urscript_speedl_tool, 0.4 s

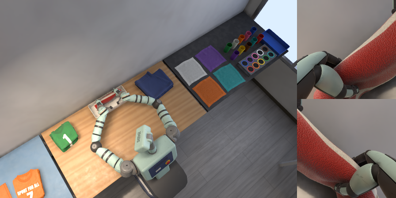R -218 1818 827, -26 95 16, -60 -29 74, 21, tips 13 22 105, 18 56 105, 3 57 106. L -349 1816 725, -10 95 30, 57 30 -76, 23, tips 12 -21 105, 18 -56 105, 3 -56 105. Base. Camera 2662, 5 92 39, 100 -5 0

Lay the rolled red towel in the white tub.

speedl(in_tool([-0.003, -0.030, 0.027, 0.16, 0.00, 0.00]), a=5) # right
rq_move(193) # right
set_thumb([0.000, 0.000, 0.000]) # right
set_index([0.000, 0.000, 0.000]) # right
set_middle([0.000, 0.000, 0.000]) # right
speedl(in_tool([-0.003, 0.031, 0.028, -0.15, 0.00, 0.01]), a=5) # left
rq_move(192) # left
set_thumb([0.000, 0.000, 0.000]) # left
set_index([0.000, 0.000, 0.000]) # left
set_middle([0.000, 0.000, 0.000]) # left
set_base([0.000, 0.000, 0.000])
